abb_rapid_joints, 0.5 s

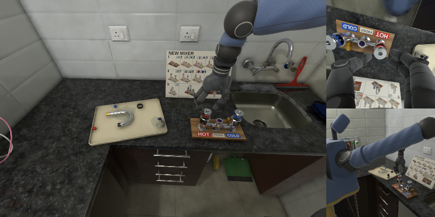R joints 131 49 -125 130 -71 17 76, 587 -273 171, 1 2 -100, 0 100 2, 47, tips 0 -36 176, 15 34 178, -15 34 178. Torso joints 659. Base. Head -6 44. Camera 137 -16 619, 71 -7 -70, -10 -99 0
MoveAbsJ [130.8,49.4,-124.8,130.5,-70.7,17.2,76.1], vmax, fine, tool0;
g_MoveTo 47.4;
Set_thumb [0.0,-35.6,176.3];
Set_index [15.2,34.1,177.8];
Set_middle [-15.2,34.4,177.9];
Set_torso [659.1];
Set_base [0.0,0.0,0.0];
Set_head [-5.9,43.9];

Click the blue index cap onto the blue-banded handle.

MoveAbsJ [127.8,38.9,-122.5,125.2,-66.3,18.9,53.8], vmax, fine, tool0;
g_MoveTo 23.3;
Set_thumb [0.0,-23.4,176.3];
Set_index [15.2,21.1,177.9];
Set_middle [-15.2,21.3,177.9];
Set_torso [660.8];
Set_base [0.1,0.0,0.0];
Set_head [-5.7,43.9];
